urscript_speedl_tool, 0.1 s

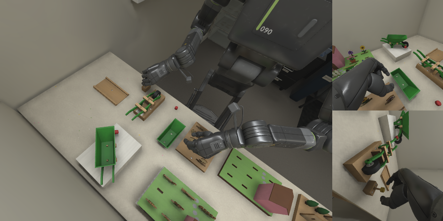R -15 597 493, -51 76 40, -62 0 -79, 23, tips 15 20 124, 15 73 126, 7 44 74, -10 40 66, -21 39 60. L 168 547 187, -34 83 44, 80 0 60, 13, tips 15 -27 124, 16 -67 126, 6 -43 75, -10 -40 66, -21 -39 60. Base. Camera 1457, 12 87 48, 99 -13 0

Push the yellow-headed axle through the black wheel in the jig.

speedl(in_tool([0.010, 0.000, 0.016, 0.00, 0.00, 0.00]), a=5) # right
rq_move(210) # right
set_thumb([0.000, 0.012, 0.000]) # right
set_index([0.000, -0.018, 0.000]) # right
set_middle([0.000, 0.000, 0.000]) # right
set_ring([0.000, 0.000, 0.000]) # right
set_little([0.000, 0.000, 0.000]) # right
speedl(in_tool([0.000, 0.000, 0.000, 0.00, 0.00, 0.00]), a=5) # left
rq_move(219) # left
set_thumb([0.000, 0.000, 0.000]) # left
set_index([0.000, 0.000, 0.000]) # left
set_middle([0.000, 0.000, 0.000]) # left
set_ring([0.000, 0.000, 0.000]) # left
set_little([0.000, 0.000, 0.000]) # left
set_base([0.000, 0.000, 0.00])
